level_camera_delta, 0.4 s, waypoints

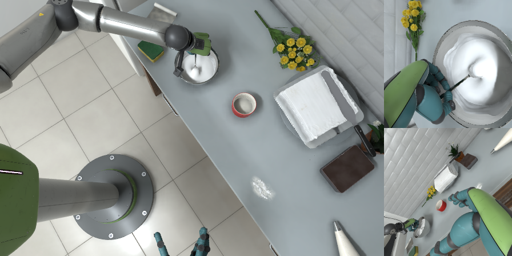R -37 688 -109, -9 15 98, 97 23 6, 96, tips 15 -12 123, 21 106 124, 4 106 125, -13 107 122, -28 104 102. L 1 895 518, -21 88 43, -97 -23 0, 0, tips 18 -38 107, 19 -55 107, 7 -44 67, -11 -41 106, -21 -41 54. Camera 969, -1 97 23, 100 2 0

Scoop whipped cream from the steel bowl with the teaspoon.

R500500500 L505475500476500501500t500497498i501504498m500500500r500498502l500500500
